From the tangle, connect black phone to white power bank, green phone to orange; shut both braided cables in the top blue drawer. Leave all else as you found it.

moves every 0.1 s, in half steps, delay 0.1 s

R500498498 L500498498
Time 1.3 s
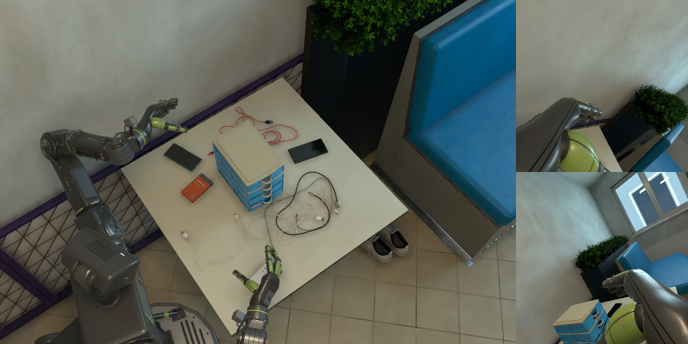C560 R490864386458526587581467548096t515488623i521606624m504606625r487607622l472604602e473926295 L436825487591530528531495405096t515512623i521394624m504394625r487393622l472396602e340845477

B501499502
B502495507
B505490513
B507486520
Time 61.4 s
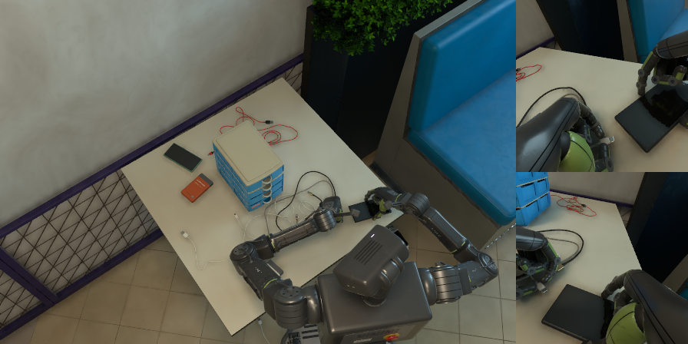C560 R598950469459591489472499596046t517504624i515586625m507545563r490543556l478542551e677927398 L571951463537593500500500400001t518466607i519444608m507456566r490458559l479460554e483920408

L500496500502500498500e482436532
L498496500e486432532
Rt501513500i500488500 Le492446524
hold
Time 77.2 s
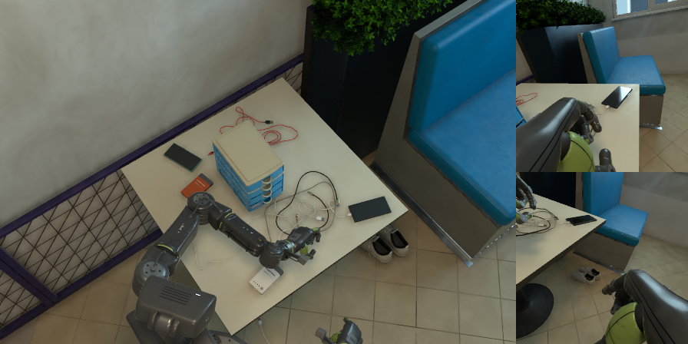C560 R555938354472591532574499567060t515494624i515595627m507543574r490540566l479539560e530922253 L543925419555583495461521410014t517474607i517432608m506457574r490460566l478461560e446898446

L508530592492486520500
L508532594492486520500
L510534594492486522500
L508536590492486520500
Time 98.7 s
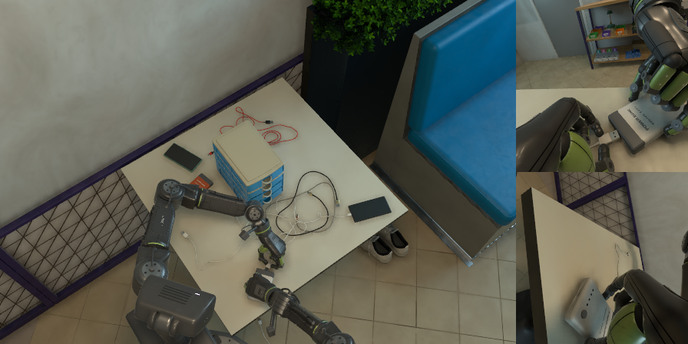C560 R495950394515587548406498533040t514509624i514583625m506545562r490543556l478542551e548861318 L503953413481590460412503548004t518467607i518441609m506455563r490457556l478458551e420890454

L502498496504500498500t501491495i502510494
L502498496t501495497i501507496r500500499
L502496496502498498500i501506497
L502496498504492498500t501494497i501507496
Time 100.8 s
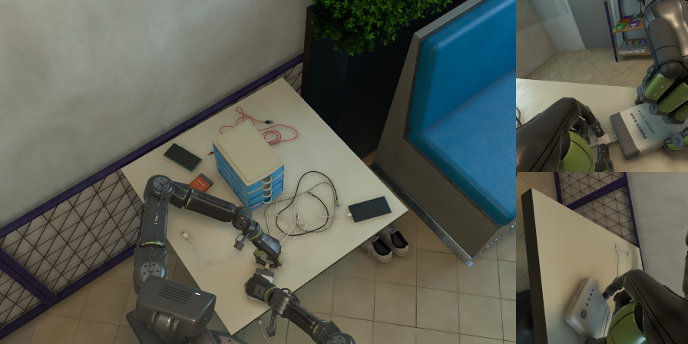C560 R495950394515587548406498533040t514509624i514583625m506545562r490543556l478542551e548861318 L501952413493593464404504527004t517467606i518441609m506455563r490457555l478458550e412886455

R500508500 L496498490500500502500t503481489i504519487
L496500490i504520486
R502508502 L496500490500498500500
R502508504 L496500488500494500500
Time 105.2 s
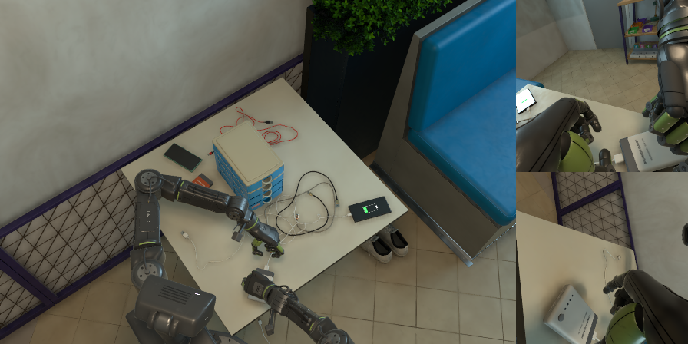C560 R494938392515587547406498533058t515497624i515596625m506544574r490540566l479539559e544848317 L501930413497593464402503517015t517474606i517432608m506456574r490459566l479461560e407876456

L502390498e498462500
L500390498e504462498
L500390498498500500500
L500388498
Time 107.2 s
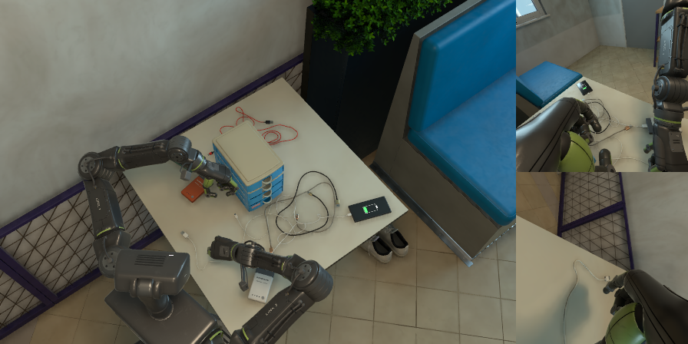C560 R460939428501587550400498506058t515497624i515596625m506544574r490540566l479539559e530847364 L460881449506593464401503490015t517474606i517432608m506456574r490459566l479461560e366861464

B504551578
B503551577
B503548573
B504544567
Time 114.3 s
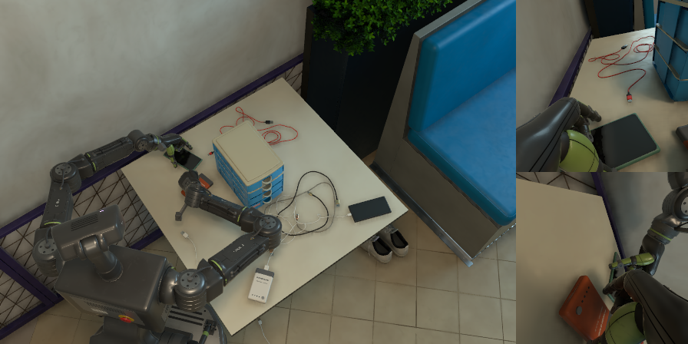C560 R435948494533587538427498568055t515499626i515595627m506544574r490540565l479539559e501894420 L420948529536591478443502418057t515502626i515404626m506456573r490460565l479461559e331891473

R500502500m500500497r500500497l501501498 Lt498503499
R500500500500502500500t501499500i500503500m500500497l500500498 L498510494t498496499i500506500
Rt501502500i500499500m500500497r500500497l500500498 Lt498489500i500512500
Rm500500497r500501497l500500498 Lt498488500i500512500
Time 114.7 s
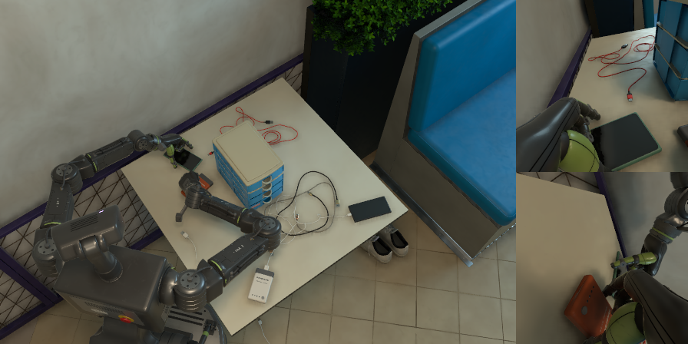C560 R435950494533587537427498569045t514506626i516588628m506544569r490540561l479540555e501895420 L420949530536591477443502418062t517506625i515402626m506456574r490460566l478461559e331892473

Rt501503500i500497500m500500497l500501498 Lt498486501i500511500
Rm500500497r500501498l500501498 Lt498486500i500512500
Ri500498500r500501498 Lt497486500i500499500
Rm500501498l500501499 Lt497494500i499500500
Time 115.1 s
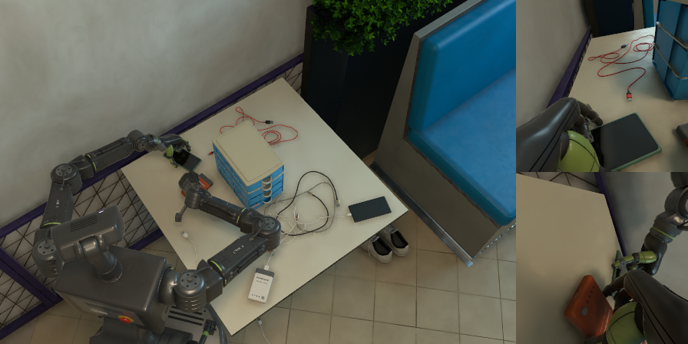C560 R435950494533587537427498569043t514507626i516587628m506544565r490541558l478541552e501895420 L420949529536591477443502418049t518500624i515415626m506456574r490460566l478461559e331892473

Rt501502500r499501499l500501499 Lt497494501i500504500r500500499
Rm500501499r499501499 Lt497491501i500511500m500500497r500500497l501500498
Rt501503500 Lt498487501i501514500
Rr500501499 Lt497486500i501512499m500500497r500500497l501500497
Ri500498500r500501500 Lm500500497r500500497
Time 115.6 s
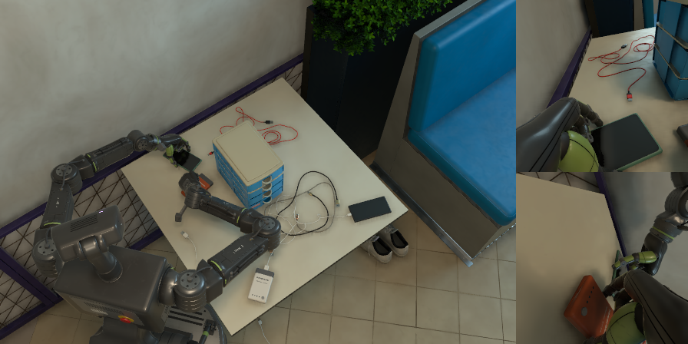C560 R435950494533587537427498569044t514507626i516586627m506545563r490542556l478542551e501895420 L420949530536591477443502418048t518499624i515416626m506456572r490460564l479461558e331892473

Lt497485500m500500497l501500498
Lm500500497r500500497l500500498
hold
R500500496502496500500 L498510496m500500497r500500497l500500498
R504498486502484500500 L488510490502496500500
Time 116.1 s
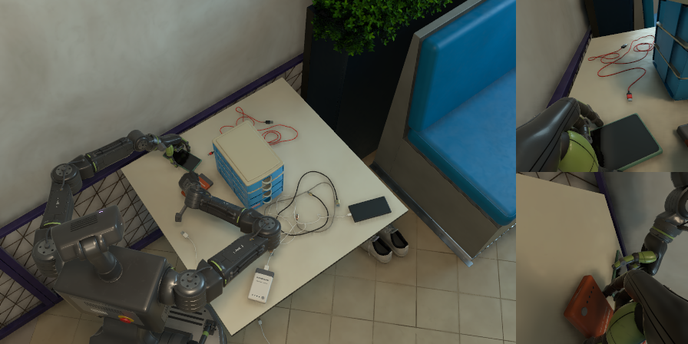C560 R435950494533587537427498569043t514507626i516586627m506545563r490543556l478542551e501895420 L420949530536591477443502418047t518499624i515417625m506456568r491460560l479461555e331892473

R510498476500472500500 L478508484502494500500m500500497r499499498l500499498
R514498470500466500500 L472508478502492500500e462486498
R512498468500464500500i500497500 L470506478502492500500t495490501m500499498r499499498l500499498e460482496
R512498468500464500500 L468506478502492500500
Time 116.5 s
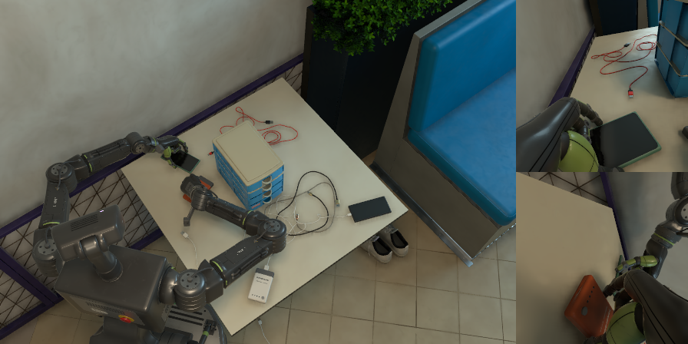C560 R437950490526586543417498555043t514508626i516586627m506545563r490543556l478542551e506892416 L417949528537591479446502416046t520496624i515414625m506456564r490459558l479460553e326889472

R512500470500464500500 L468506480500492500500
R512498470500462500500 L468506480500492500500t495489500m500499499r500498499l500499499
R512498470500464500500e512440492 L470506480502492500500
R510498472500468502500 L472504482502494500500
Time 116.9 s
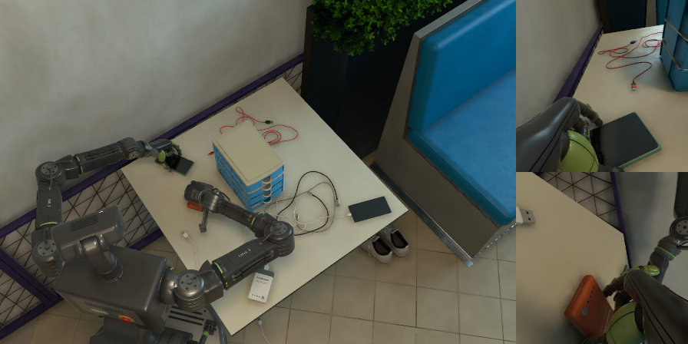C560 R438951484516586548406499534043t514508626i515586627m506545563r490543556l478542551e511883411 L412949524538590480451501413046t519496625i515414625m506455563r490459556l478459551e319886471

R510500474500470500500 L474504482502494500500
R512500478500472498500e506476494 L474504484502494500500
R512498478500472498500e514514478 L474504482500494500500
R512498474498468500500e518538468 L476504484500494500500
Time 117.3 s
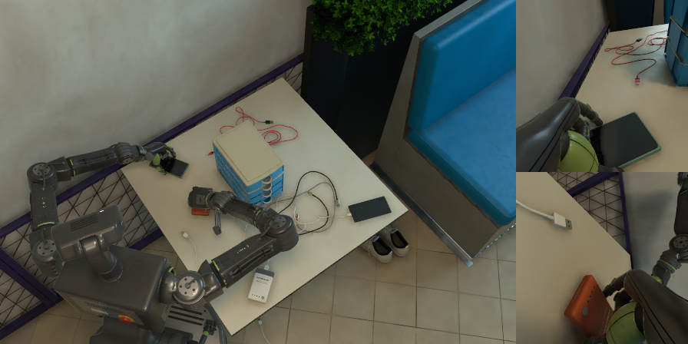C560 R441950479504586551401498510043t514508626i516586627m506545563r490543556l478542551e512873410 L406949521539591483456502410047t519496625i515414625m506455563r490457556l478458551e313885470

R512498472500464500500e514540472
R510498474500468502500 L492504494
R504498484500482500500 L496504496
R500498494500494500500i500498500
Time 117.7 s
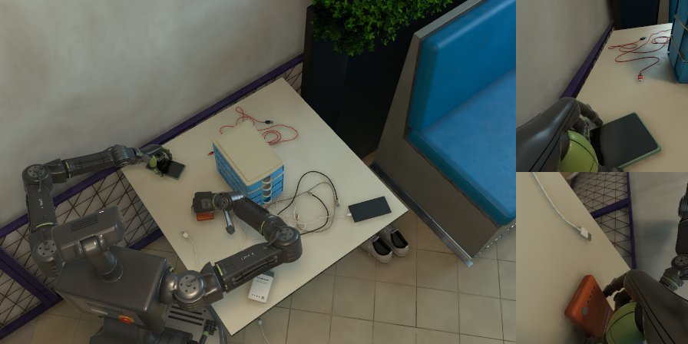C560 R443950473490586549401498484043t514507626i515586627m506545563r490543556l478542551e516880403 L403949519540590484459502409047t519496625i515414625m506455563r490457556l478458551e309885468

Rt500501500i500499500
Rt500499500i500501500
hold
R500494500
R500484500 Lt495489500i501513500
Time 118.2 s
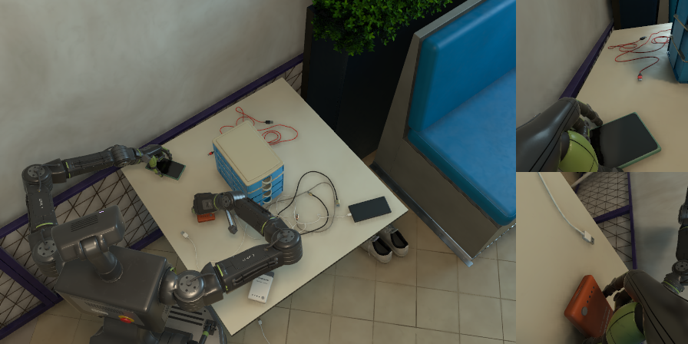C560 R443950472489586549402498482044t515506626i515587627m506545563r490543556l478542551e516880403 L403949519540590484459502409047t518496625i515414625m506455563r490457556l478458551e309885468

R500472498t500501500
R498460498
R498452498t500499500i500502500m500500502r500499501l500499501
R498448500t500494499i500506499m500499505r500500503l500500503
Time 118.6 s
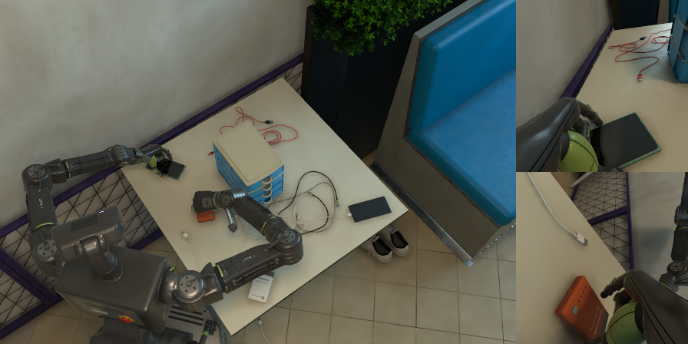C560 R443945472489586549402498482044t515507626i515587627m506545563r490543556l478542551e517878402 L403949519540590484459501409047t518496625i515414625m506455563r490457556l478458551e309885468

R500454498t500492499i499508499m500500506r500499504l500499504
R498472498t500492499m500500506r500497504l501497504
Ri500504499m500500506r500498506l501498505
Rt500497499i500502499m500499505l500500503
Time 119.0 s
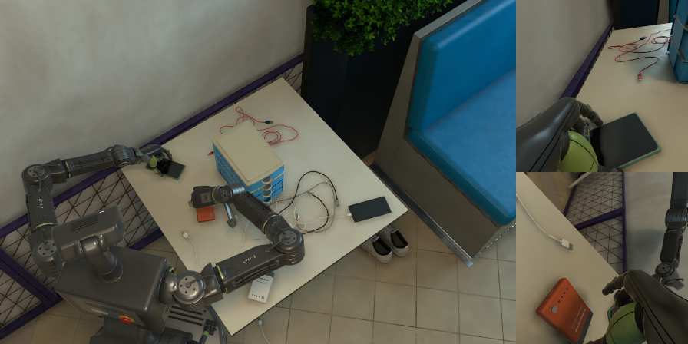C560 R443937472489586549402498482053t515501625i515594626m506544568r490542559l478541554e517875400 L403949519540590484459502409047t518496625i515414625m506455563r490457556l478458551e309885468

Ri500502499r500500504l500501503
Rl501500502
Rl501500501
Rt500499500i500501500r500500501
Rt500497500i500503500
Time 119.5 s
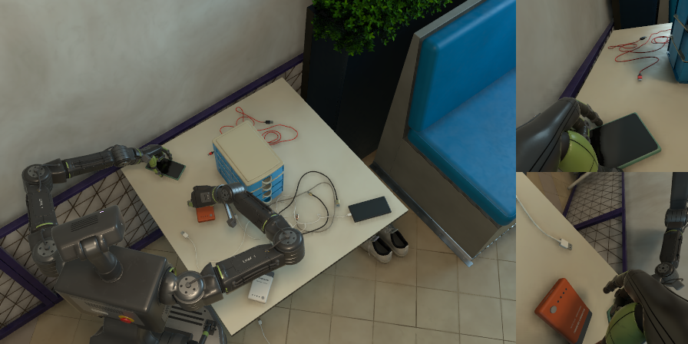C560 R443937473489587549402498482059t514496624i515598625m506543574r490540566l479540559e517875401 L403949519540590484459501409047t518496625i515414625m506455563r490457556l478458551e309885468

Rt500494499i500506499
Rt501493499i501507499l500499500
R500498498t501494499
Ri500503499
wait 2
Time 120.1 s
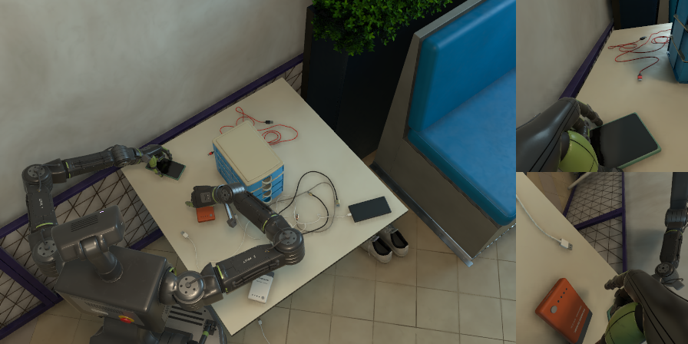C560 R443937473489587549402498482071t515488623i516605624m506543574r490540566l479539559e517875400 L403949519540590484459501409047t518496625i515414625m506455563r490457556l478458551e309885468

L496504498
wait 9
R478496516504510504500t500510501i500484501e492492516
R458496534506520508500t500511501i500482498e482486536
R450496542508522510500t500513501i500484495e478482542
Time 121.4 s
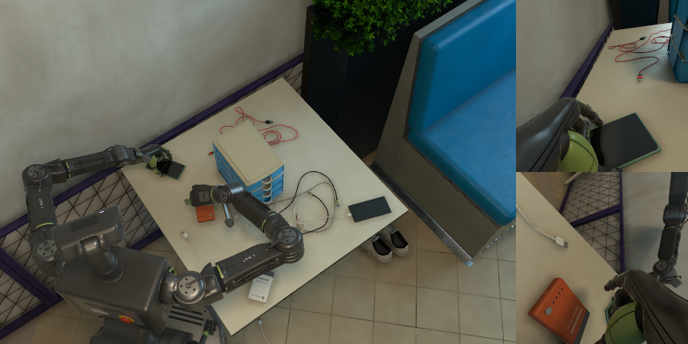C560 R440936475490585551401496487062t515493624i515597625m506543574r490540566l478539559e517874402 L403949519540590484459501409047t518496625i515414625m506455563r490457556l478458551e309885468

R452496540508522510500t500510497i501486483e476474542
R460494532508520510500t500511490i501489485e472466542
R466494524506516508500t500513483i501490490
R468496518504512508500t500510485i501490497e482494526
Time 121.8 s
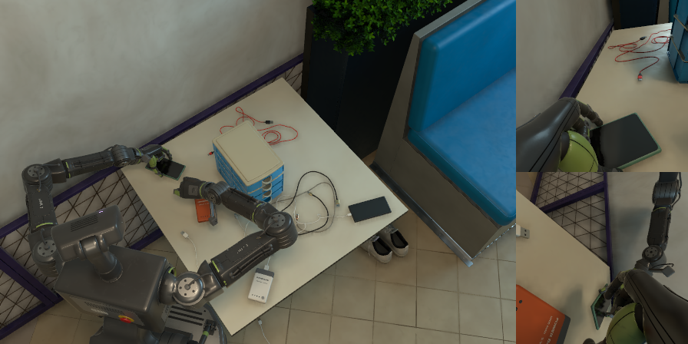C560 R432936483492582556400490500039t516506622i516578610m506543574r490540566l478539559e511869411 L403949519540590484459501409047t518497625i515415626m506455563r490457556l478458551e309885468

R468496522504514508500t500511491i501489500e498560510
R466496530506520508500t501511497i501495500e496594508 Le500502500
R462496538508524508500t501510499i500496500
R456494542510524510500t500500499i500498499
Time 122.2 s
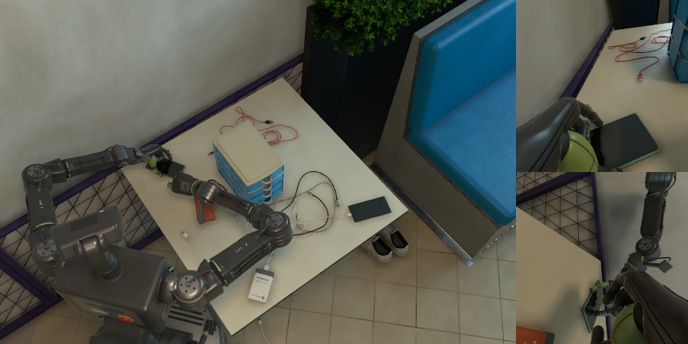C560 R424935490495580560402484513018t516522607i517567608m506543574r490540566l479539559e508876415 L403949519540590484459501409047t518497625i515415626m506455563r490457556l478458551e309885468

R454494544510526512500t500496500i500498500
R456494542508526510500t500501500
R466496540508526508500t501503500
R478496538506526506500t501505500
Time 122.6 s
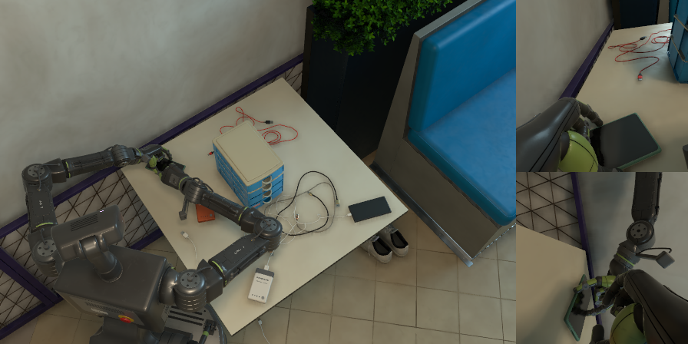C560 R415935499501576565408476530016t516523607i517566608m506543574r490540566l478539559e501895420 L403949519540590484459501409047t518497625i515415626m506455563r490457556l478458551e309885468

R496498538502526504500t500501500
R512500536498524500500t500502499i500497499m500500499r500500499
R526504534494524496500t500500499i500499500m500500501r500501500
R536502534492526494500t500503499i500497499m500500499r500500499
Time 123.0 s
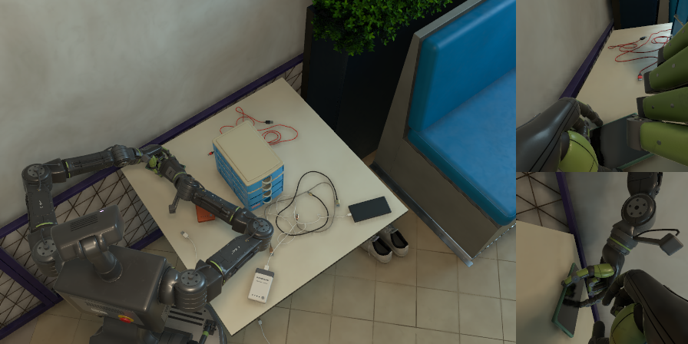C560 R415935506510576564414474544013t517526606i517565608m506543574r490540566l479539559e494903423 L403949519540590484459501409047t518497625i515415626m506455563r490457556l478458551e310885468

R542502534492526494500t501502500i500502500m500500501r500500501
R544504534492526496500t500502501
R544504534492526496500
R542504534492526494500e484484520
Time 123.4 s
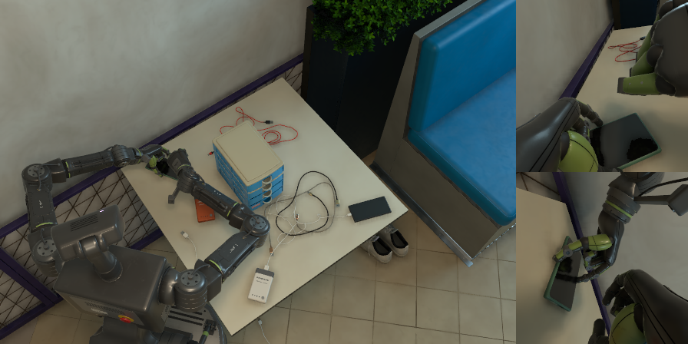C560 R425936515526579555425481563011t517528606i518566607m506543574r490540566l479539559e491903426 L403949519540590484459501409047t518497625i515415626m506455563r490457556l478458551e309885468

R542504534492524494500e482484520
R542504534490524494500
R544504534490526494500
R544504534492526494500
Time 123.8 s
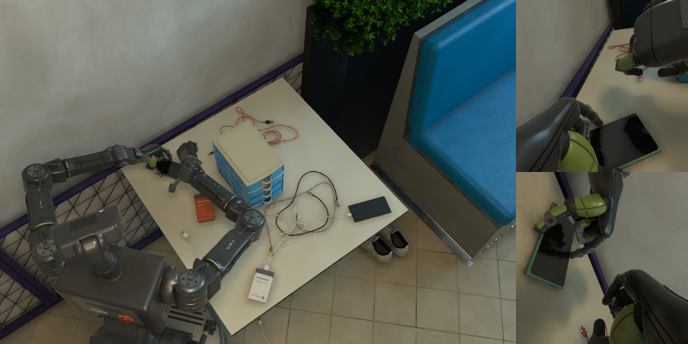C560 R435938522539581543437489577011t517529607i518566607m506543574r490540567l479539559e487900430 L403949519540590484459501409047t518497625i515415626m506455563r490457556l478458551e309885468

R544504536492526494500
R542504536492526496500
R540506532492524496500
R536514528492520496500
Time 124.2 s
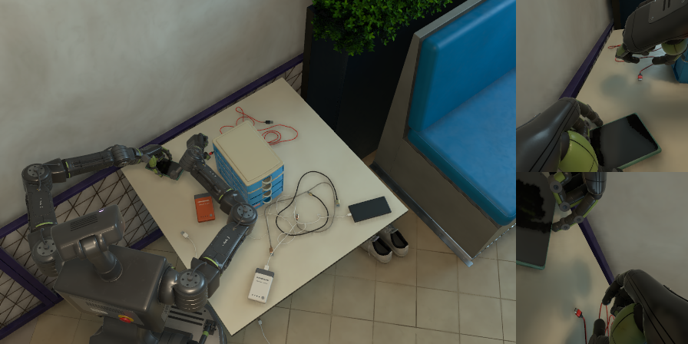C560 R445939530549582529454496588011t517529607i518566607m506543574r490540567l479539559e481898434 L403949519540590483459501409047t518497625i515415626m506455563r490457556l478458551e309885468

R526526520494514496500
R512540512498508498500
R504542504
R502522500
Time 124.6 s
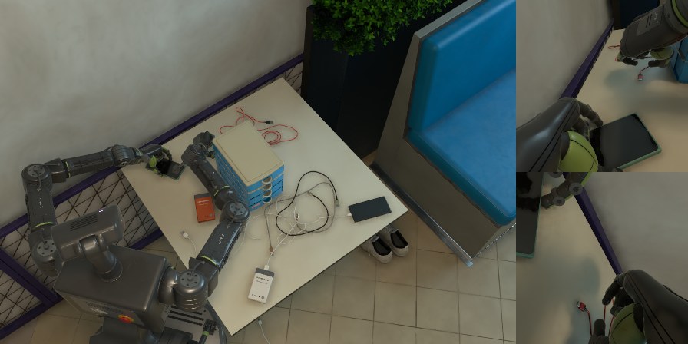C560 R449946534553582521462501592011t517529607i518566607m506543574r490540567l479539559e474898437 L403949519540590483459501409047t518497625i515415626m506455563r490457556l478458551e309885468

R500504498
hold
hold
R500510504500498500500
R502520508
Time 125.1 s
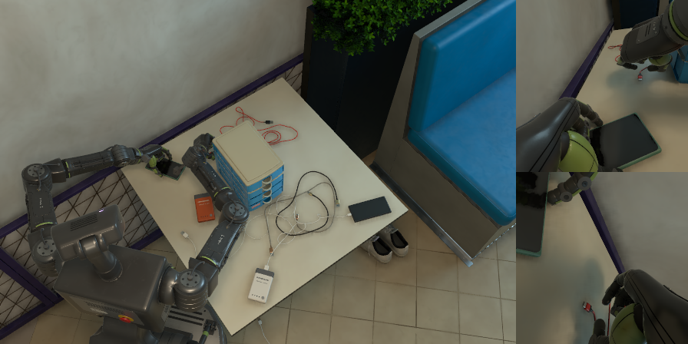C560 R449948534553582522462500592011t517529607i518566607m506543574r490540567l479539559e474900437 L403949519540590484459501409047t518497625i515415626m506455563r490457556l478458551e309885468

R500524508500498500500
R502520506
R502518502500498500500
R500516500
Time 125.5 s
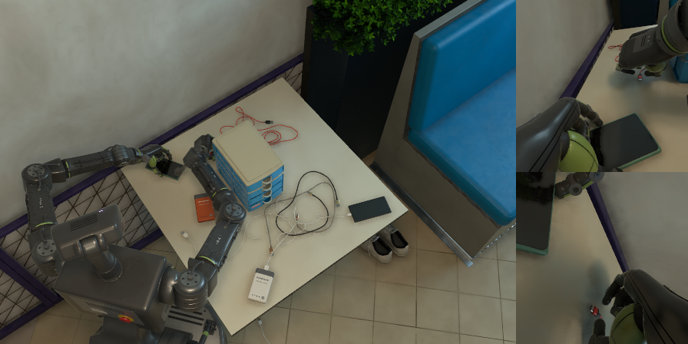C560 R449952536553582522461500592011t517529607i518566607m506543574r490540567l479539559e471902437 L403949519540590483459501409047t518497625i515415626m506455563r490457556l478458551e309885468

R500510498
Ri500500501
R500506496500500500500
Rt502499500
hold
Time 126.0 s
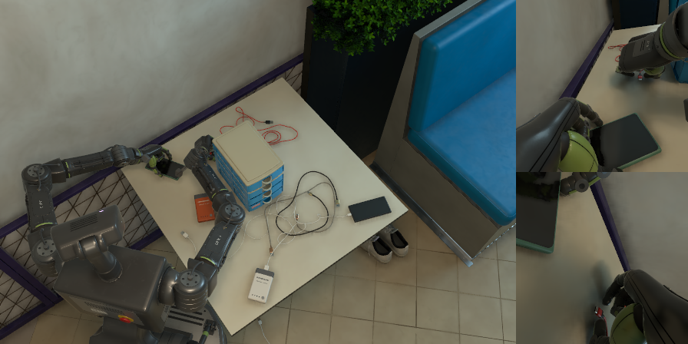C560 R449954536553582523460500592011t516529606i518566607m506543574r490540567l479539559e470902437 L403949519540590484459501409047t518497625i515415626m506455563r490457556l478458551e309885468

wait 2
Rt501504501i500496501
hold
Ri500495500
R502506494t500503500i500495500
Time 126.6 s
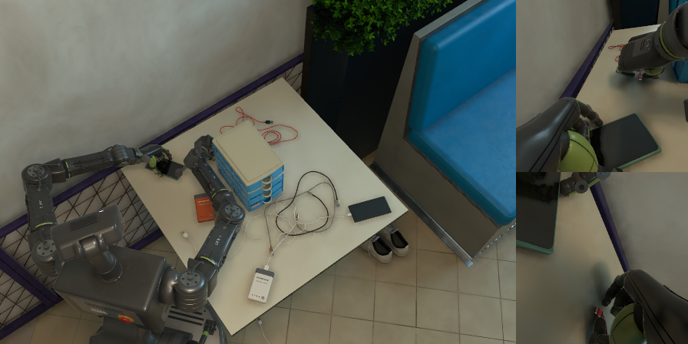C560 R449954536552582523460500591007t517531606i518563608m506543574r490540567l479539559e470902437 L403949519540590484459501409047t518497625i515415626m506455563r490457556l478458551e310885468

Ri500495500 Lt497489500i501513499
R502506496i501495500
Rt501502500i501495500
Rt501503500
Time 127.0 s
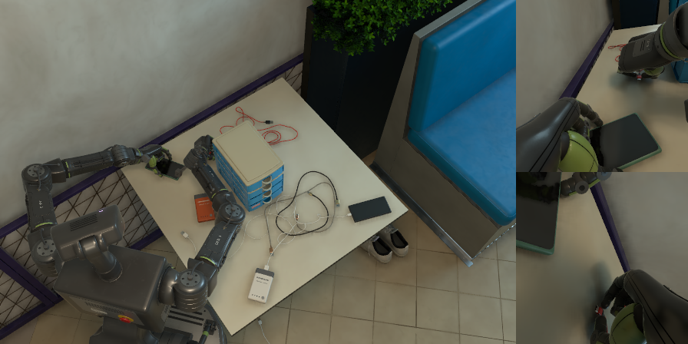C560 R449954536552582523460500592003t517533606i518559607m506543574r490540567l479539559e470902437 L403949519540590484459501409047t518497624i515415625m506455563r490457556l478458551e309885468

Rt501501500i500501500
Rt501500499i500499499m500500499r500500499
Rt501502498i501496498m500500497r500500497l500501498
Rt501504498i501494498l501500497
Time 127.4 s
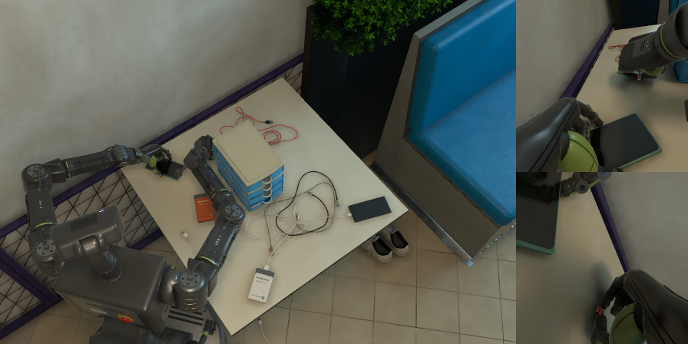C560 R449954536552582523460500592001t517535606i519558607m506543574r490540566l479539559e470902437 L403949519540590484459502409047t518497624i515415625m506455563r490457556l478458551e309885468

Rm500500497r500500497l501501497
Rm500500497r500500497l501501498
Rm500500497r500500497l501501498
Rt501505498i501494498m500500497r500500497l500500498
Rm500500497r500500497l500500498
hold
